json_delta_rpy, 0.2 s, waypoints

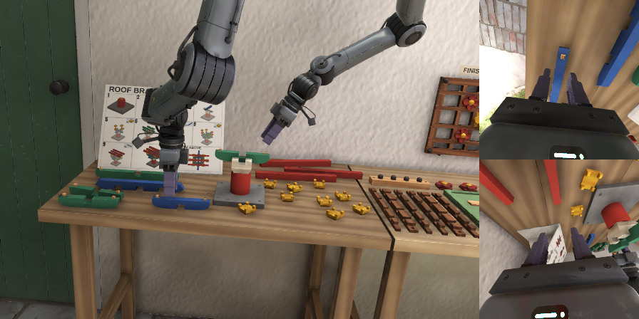R 392 -113 144, 26 46 -85, -87 48 0, 46. L 305 271 57, 0 0 -100, 85 -53 0, 35. Base. Camera -670 707 508, 79 -53 -32, -54 -84 7

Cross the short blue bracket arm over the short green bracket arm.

{"right": {"position": {"x": -0.1, "y": 0.1, "z": 0.0}}, "left": {"position": {"x": 1.0, "y": -0.2, "z": -19.0}, "rotation": {"roll": 0.0, "pitch": -0.1, "yaw": 0.0}, "grip": 0.00}, "base": {"forward": -0.2, "left": -0.2, "turn_left": 0.0}}
